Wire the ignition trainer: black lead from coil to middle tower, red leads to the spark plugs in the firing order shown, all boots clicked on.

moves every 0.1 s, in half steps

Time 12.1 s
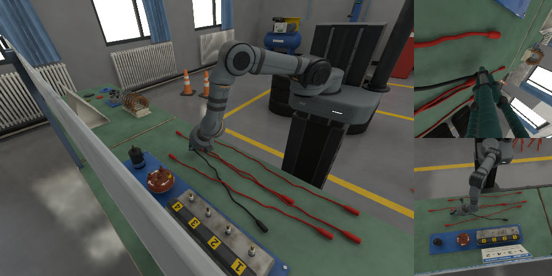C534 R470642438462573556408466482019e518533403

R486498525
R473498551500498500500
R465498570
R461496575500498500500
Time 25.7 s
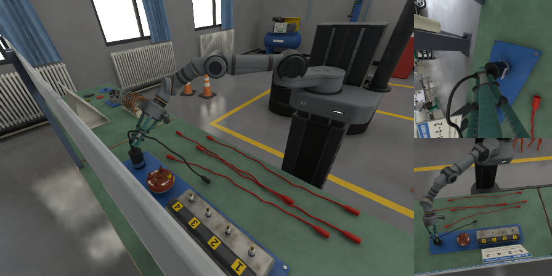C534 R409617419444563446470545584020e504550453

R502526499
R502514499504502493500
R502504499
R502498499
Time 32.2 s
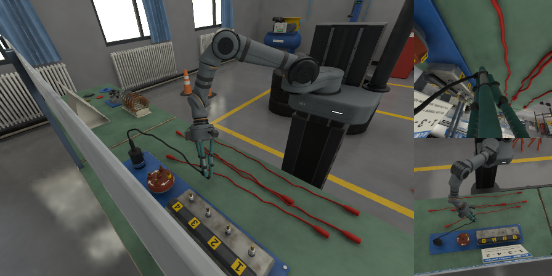C534 R489640391506584446521552583019e512527431

R493474504502498506500
R486450508502496516500
R482432511503492524500
R477424513502490531500
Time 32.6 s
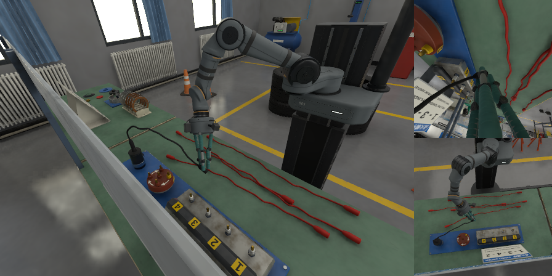C534 R486631392498585447512552584019e517518431

R468424511503488534500
R457430510503488534500
R446438509503488532500
R433448506503488534500
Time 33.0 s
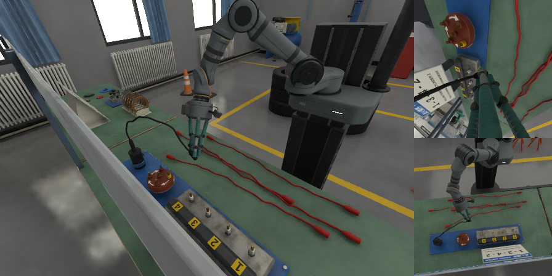C534 R477615394480583449491551586019e527507431

R423464501503490534500
R418480496501490535500
R414496489502490537500
R418508481504490536500
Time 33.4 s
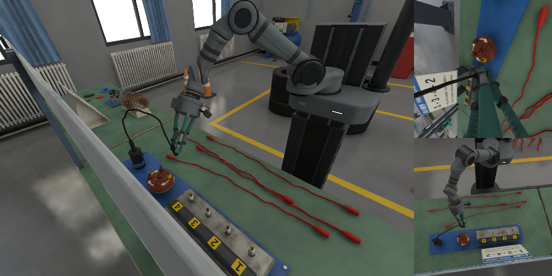C534 R459610393464577447470544585019e525510430

R427524470504494530500
R439536461502496522500
R456538462
R471532471
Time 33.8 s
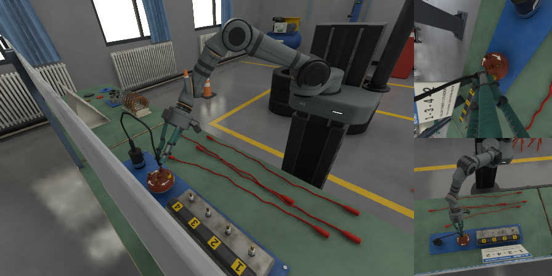C534 R446616386455572447460537584019e520521425

R485518483
hold
hold
hold
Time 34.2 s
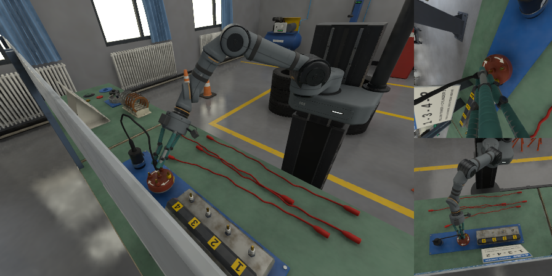C534 R444618384454571447461537584019e519524423

hold
R501512502498500501500
R501522502
R501522502
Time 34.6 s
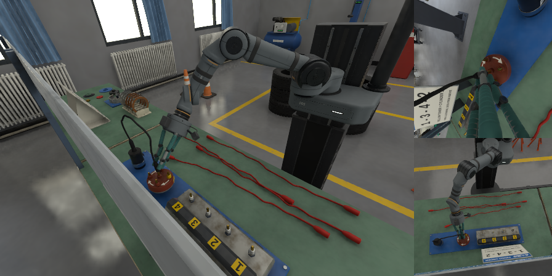C534 R444621384454571447460538584019e518526424

R500518500
R501518498
R502520499
R502524499500502500500
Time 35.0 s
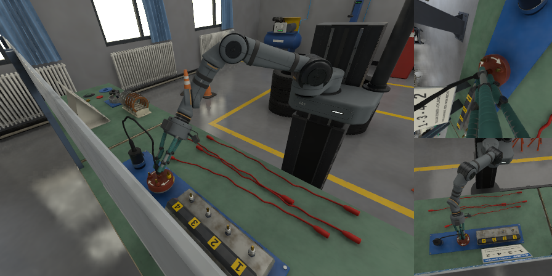C534 R444624384453570446460538584019e518529424

R502532501
R502536499
R502542501
R502544501
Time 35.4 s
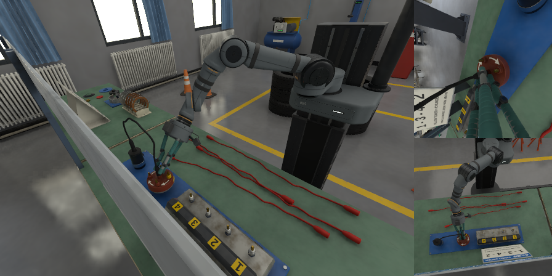C534 R444627384451568445460539583020e517533424

R502538501
R502538501
R502536501
R502524501
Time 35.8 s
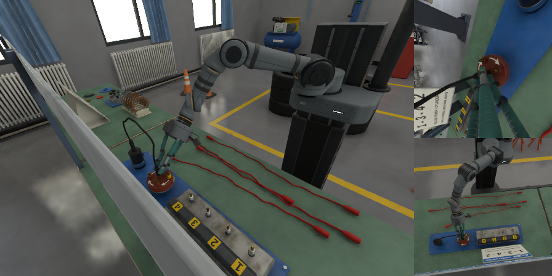C534 R444627384451568445460539583019e517533424

R502512501
R502504501
R502496501
hold
